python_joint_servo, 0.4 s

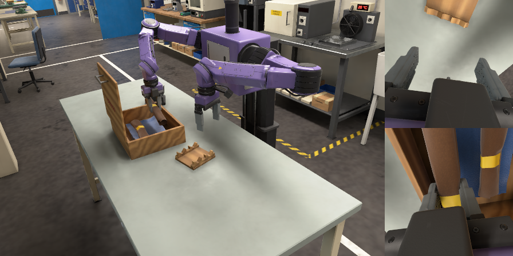R joints 111 36 63 114 -56 -83 7, 435 -105 1014, 0 0 -100, 100 -2 0, 34. L joints 131 84 55 139 -47 -111 24, 347 280 1080, 0 0 -100, -91 -41 0, 94. Torso joints 840. Base. Camera 840 1217 1644, -36 -80 -48, -89 45 -8
right.servo_j([1.932, 0.634, 1.095, 1.988, -0.976, -1.456, 0.125])
right.gripper.move(0.034)
left.servo_j([2.292, 1.464, 0.963, 2.419, -0.814, -1.937, 0.419])
left.gripper.move(0.094)
torso.move(0.840)
base.move(0.000, 0.000, 0.000)

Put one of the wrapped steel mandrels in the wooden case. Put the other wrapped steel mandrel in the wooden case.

right.servo_j([1.857, 0.584, 1.072, 1.886, -1.035, -1.398, 0.078])
right.gripper.move(0.001)
left.servo_j([2.292, 1.468, 0.962, 2.423, -0.815, -1.938, 0.419])
base.move(0.000, 0.000, -0.001)
